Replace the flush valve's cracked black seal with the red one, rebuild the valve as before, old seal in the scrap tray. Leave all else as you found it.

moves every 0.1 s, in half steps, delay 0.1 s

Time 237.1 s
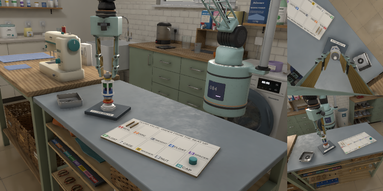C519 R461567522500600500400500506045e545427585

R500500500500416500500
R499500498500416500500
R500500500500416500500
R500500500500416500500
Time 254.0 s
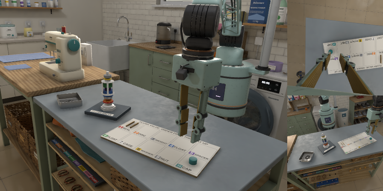C519 R541591424500600502434498575041e584460524

R512558482
R503532498
hold
hold
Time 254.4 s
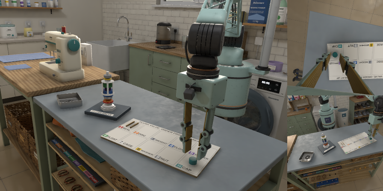C519 R544601420500600501429500571041e585469519

hold
R500518500
R502534499
R502540499
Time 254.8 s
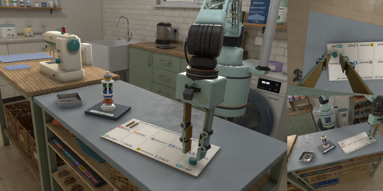C519 R544603421500600500429500571041e585468520

R500528500
R498512501
hold
R500500500
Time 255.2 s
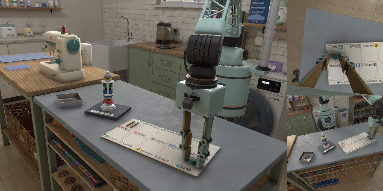C519 R544608421501600500429500571041e584472518

R500500500498500501460
hold
hold
hold
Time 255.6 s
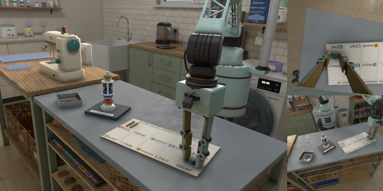C519 R544608420500600499429501571032e584471519

hold
hold
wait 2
R500478500
R498454504
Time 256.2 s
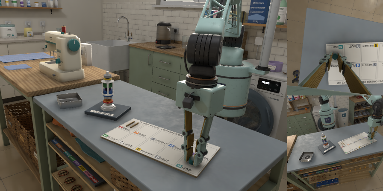C519 R544608421500600499429501571023e585471519

R483434521
R462434544
R445442565
R438450577
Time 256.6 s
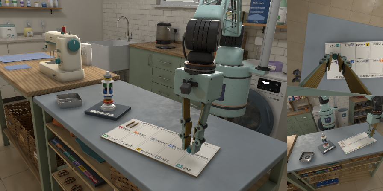C519 R541597425499600499429500571023e584462524

R434458582
R434458582504502499500
R433456580
R433460580
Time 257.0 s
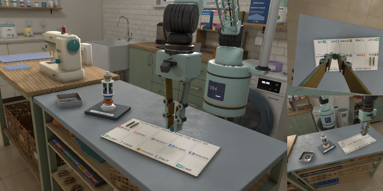C519 R528588441500600498430502571023e577449535

R434458582
R433456580
R431458581
R433458580
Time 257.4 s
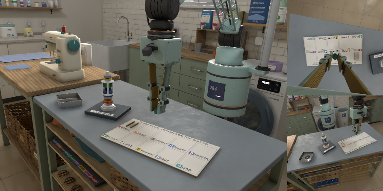C519 R514579458500600498430501571023e571439547

R433460580
R434456582
R433458580
R433458580
